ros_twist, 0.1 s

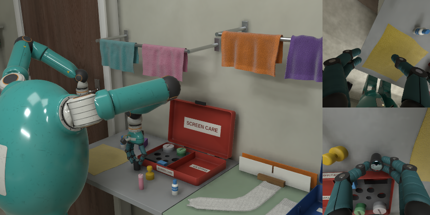R 391 -102 50, 0 0 -100, 0 100 0, 24, tips 0 -22 145, 12 20 147, -12 19 147. L 405 271 154, 1 0 -100, 45 -89 0, 70, tips 0 44 146, 12 -43 147, -12 -43 147. Base. Camera -788 -1342 846, 70 64 -31, 67 -74 -4

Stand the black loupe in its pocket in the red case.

right_twist: {linear: {x: 0.017, y: 0.000, z: 0.143}, angular: {x: 0.00, y: 0.00, z: 0.00}}
right_gripper: {position: 0.009}
right_thumb: {thumb_x: 0.000, thumb_y: 0.000, thumb_z: 0.000}
right_index: {index_x: 0.000, index_y: 0.000, index_z: 0.000}
right_middle: {middle_x: 0.000, middle_y: 0.000, middle_z: 0.000}
left_twist: {linear: {x: 0.000, y: 0.000, z: 0.000}, angular: {x: 0.00, y: 0.00, z: 0.00}}
left_gripper: {position: 0.070}
left_thumb: {thumb_x: 0.000, thumb_y: 0.000, thumb_z: 0.000}
left_index: {index_x: 0.000, index_y: 0.000, index_z: 0.000}
left_middle: {middle_x: 0.000, middle_y: 0.000, middle_z: 0.000}
cmd_vel: {linear: {x: 0.000, y: 0.000}, angular: {z: 0.00}}
